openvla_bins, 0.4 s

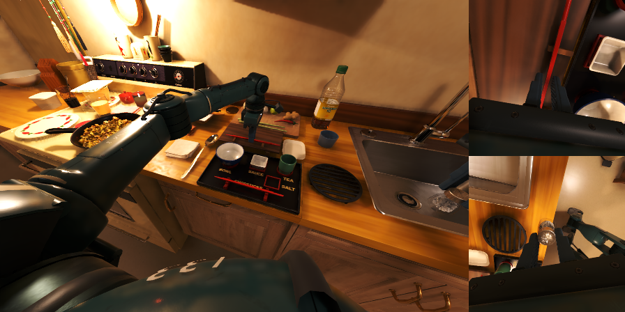R 410 67 283, 0 74 68, 8 68 -73, 28. L 72 -75 642, 0 74 67, -33 63 -70, 16. Base. Head 20 42. Camera 426, 0 -74 -67

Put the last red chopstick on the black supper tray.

128 128 128 128 128 128 44 128 127 128 127 128 128 19 128 128 128 128 128
